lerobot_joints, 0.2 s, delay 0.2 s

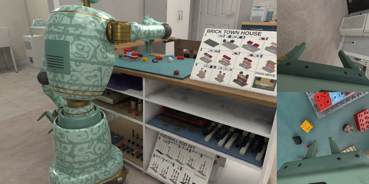R joints 103 27 -79 81 127 -122 -50, 612 -151 852, 0 -1 -100, 56 83 -1, 38. L joints -14 0 3 63 114 81 17, 18 392 361, -43 63 -64, -5 70 72, 110. Torso joints 162. Base. Camera -843 -891 1148, 81 46 -36, 49 -87 -1
{"right_j1.pos": 103.2, "right_j2.pos": 27.4, "right_j3.pos": -79.0, "right_j4.pos": 81.1, "right_j5.pos": 127.0, "right_j6.pos": -122.4, "right_j7.pos": -50.5, "right_grip.pos": 35, "left_j1.pos": -14.5, "left_j2.pos": 0.4, "left_j3.pos": 3.2, "left_j4.pos": 62.5, "left_j5.pos": 114.5, "left_j6.pos": 80.9, "left_j7.pos": 17.3, "left_grip.pos": 100, "t1.pos": 162.0, "forward.pos": 0.0, "left.pos": 0.0, "turn_left.pos": 0.0}

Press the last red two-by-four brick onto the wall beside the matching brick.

{"right_j1.pos": 103.3, "right_j2.pos": 27.4, "right_j3.pos": -79.0, "right_j4.pos": 81.1, "right_j5.pos": 127.0, "right_j6.pos": -122.5, "right_j7.pos": -50.4, "right_grip.pos": 35, "left_j1.pos": -14.5, "left_j2.pos": 0.4, "left_j3.pos": 3.2, "left_j4.pos": 62.6, "left_j5.pos": 114.5, "left_j6.pos": 80.9, "left_j7.pos": 17.3, "left_grip.pos": 100, "t1.pos": 162.0, "forward.pos": 24.2, "left.pos": -29.0, "turn_left.pos": 10.2}
